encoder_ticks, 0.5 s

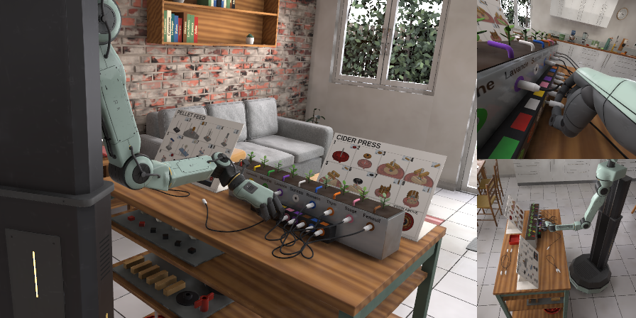R joints 32 10 78 -56 -74 113, 448 -439 876, 21 -44 -87, -61 -76 24, 0, tips 21 41 129, 25 67 131, 8 54 75, -14 52 67. Torso joints 767. Base. Camera -909 -567 1468, 94 18 -28, 20 -98 5
2410,2160,2938,1416,1207,3330,0,21,41,129,25,67,131,8,54,75,-14,52,67,767,0,0,2048

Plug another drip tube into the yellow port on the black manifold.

2411,2166,2929,1417,1213,3332,0,24,58,120,28,52,122,8,54,76,-14,52,67,767,0,0,2048
